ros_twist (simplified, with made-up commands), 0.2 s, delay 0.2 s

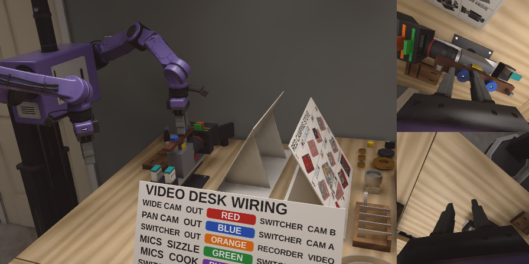R 430 -340 250, 0 -1 -100, -71 70 0, 38. L 592 -11 227, 0 0 -100, 21 -98 0, 36. Base. Camera 1199 -1226 755, -38 85 -37, 92 38 -8

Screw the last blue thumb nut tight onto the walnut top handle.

right_twist: {linear: {x: 0.000, y: 0.000, z: 0.000}, angular: {x: 0.00, y: 0.00, z: 0.00}}
right_gripper: {position: 0.038}
left_twist: {linear: {x: 0.000, y: 0.000, z: 0.000}, angular: {x: 0.02, y: -0.02, z: 2.23}}
left_gripper: {position: 0.036}
cmd_vel: {linear: {x: 0.000, y: 0.000}, angular: {z: 0.00}}
